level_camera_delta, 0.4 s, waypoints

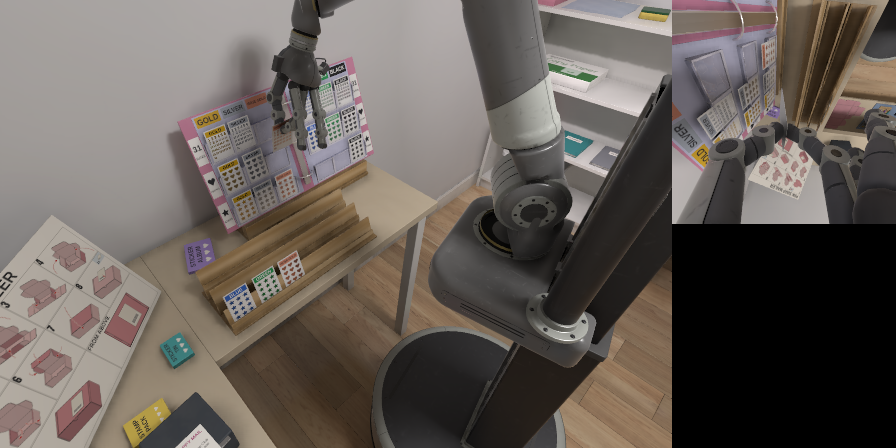R -140 460 842, -32 93 -20, 68 9 -72, 0, tips 0 -11 176, 30 109 169, 0 9 178, -30 105 171. Base. Camera 1558, -2 68 73, 100 3 0

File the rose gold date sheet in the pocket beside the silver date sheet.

R468448569500500501501t500502499i500496502m500495498r500500500 B500500500
